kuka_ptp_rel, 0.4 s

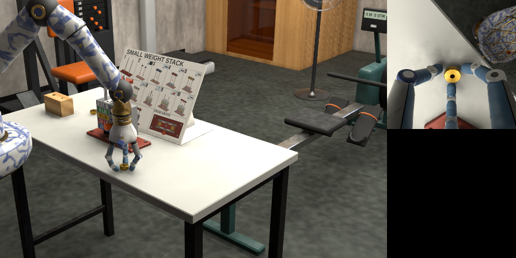R joints 47 39 -3 106 4 35 -158, 355 -346 15, -1 0 -100, -26 96 1, 38, tips 0 -26 147, 24 14 147, -24 14 147. Torso joints 513. Base. Camera -611 -1532 773, 68 62 -39, 67 -74 0

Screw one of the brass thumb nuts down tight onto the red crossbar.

GRIP(22.0)
SET_thumb({thumb_x 0.0, thumb_y 6.6, thumb_z 0.0})
SET_index({index_x -5.5, index_y -3.1, index_z 0.1})
SET_middle({middle_x 5.3, middle_y -3.3, middle_z 0.0})
